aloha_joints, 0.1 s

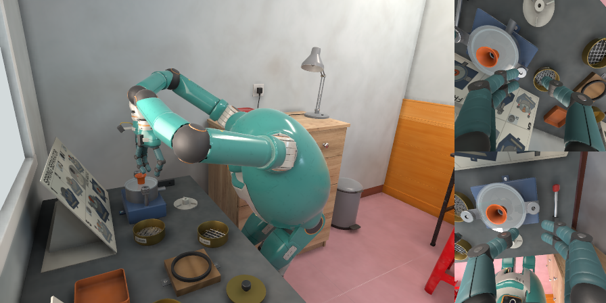R joints 151 58 -104 99 122 -80 150, 495 -91 967, 0 0 -100, 8 -100 0, 36, tips 0 -27 145, 12 26 147, -12 26 147. L joints 127 53 -68 101 -73 100 -154, 475 63 970, 0 0 -100, -61 79 0, 36, tips 0 27 145, 12 -26 147, -12 -26 147. Torso joints 354. Base. Camera 514 983 1348, -30 -90 -33, -95 31 2
[2.219, 0.930, -1.189, 1.756, -1.279, 1.753, -2.687, 0.29, 0.000, 0.027, 0.145, 0.012, -0.026, 0.147, -0.012, -0.026, 0.147, 2.627, 1.013, -1.818, 1.729, 2.125, -1.400, 2.610, 0.29, 0.000, -0.027, 0.145, 0.012, 0.026, 0.147, -0.012, 0.026, 0.147, 0.354, 0.000, 0.000, 0.000]

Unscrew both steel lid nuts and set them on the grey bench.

[2.222, 0.932, -1.187, 1.766, -1.277, 1.752, -2.678, 0.29, 0.000, 0.027, 0.146, 0.012, -0.027, 0.146, -0.012, -0.027, 0.146, 2.633, 1.018, -1.818, 1.741, 2.124, -1.399, 2.617, 0.29, 0.000, -0.028, 0.146, 0.012, 0.027, 0.147, -0.012, 0.027, 0.147, 0.354, 0.013, -0.001, -0.002]
